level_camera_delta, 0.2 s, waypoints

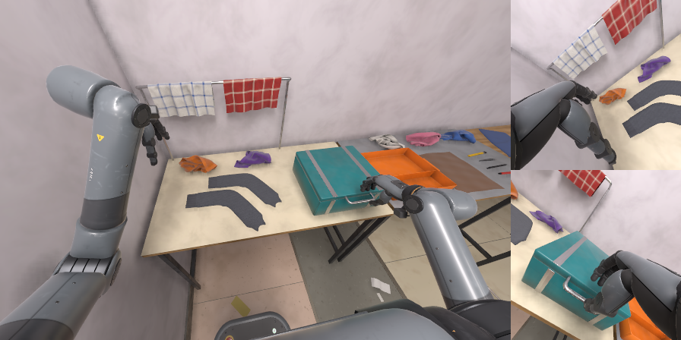R 417 506 376, -4 96 26, -16 -26 95, 36, tips 17 19 124, 26 71 125, 6 71 125, -15 72 121. L -285 307 400, 0 100 0, 17 0 -98, 96, tips 17 13 122, 29 -106 123, 6 -107 125, -18 -107 121. Base. Head -10 45. Camera 684, 0 71 71, 100 0 0

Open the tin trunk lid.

R499507501500500500492t500504500i500497500m500497500r500497500 L500500500 B500500500
